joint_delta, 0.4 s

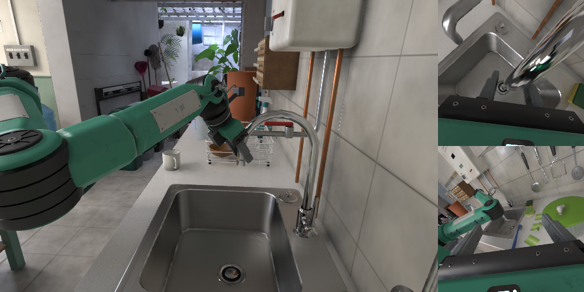R joints 46 20 -5 110 -83 84 -3, 566 -112 1336, 12 98 -16, 92 -17 -36, 110. L joints 82 -5 81 116 113 71 -33, 393 701 1146, 12 56 -82, 98 -21 0, 44. Torso joints 744. Camera 833 220 1388, -71 63 -32, 66 75 1

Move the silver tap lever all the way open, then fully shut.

R500500501500500500500500 L504475492526489505502500
